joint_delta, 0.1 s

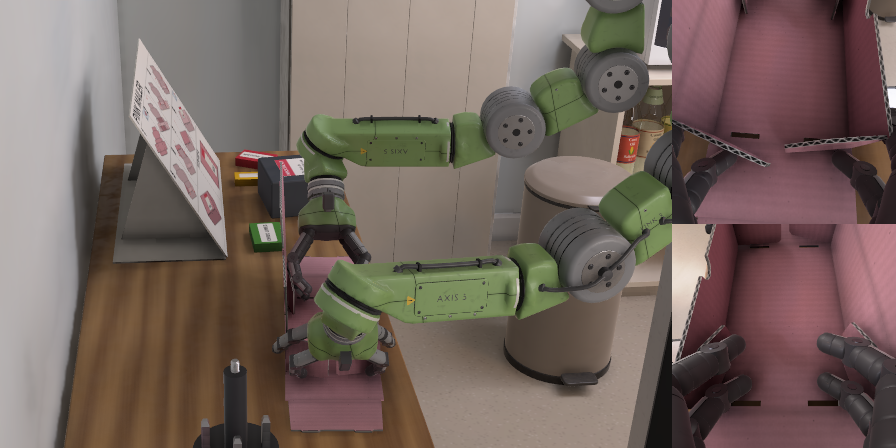R joints 8 -9 56 41 81 -111 32, 515 -81 33, 5 70 -71, 100 -7 0, 55, tips 18 -37 145, 18 34 144, -18 36 145, -18 -36 144. L joints 8 3 40 49 81 -122 36, 529 103 28, -2 -63 -78, -100 3 0, 126, tips 22 80 144, 18 -80 144, -18 -48 145, -18 50 146. Torso joints 705. Base. Camera 726 1344 866, -14 -88 -45, -99 14 3

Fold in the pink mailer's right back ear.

R502503499498501499500507t500497500i500504500m500503500r500498500 L496495485504487521481500t495492504i500508503m500502502r500500502 B500500500
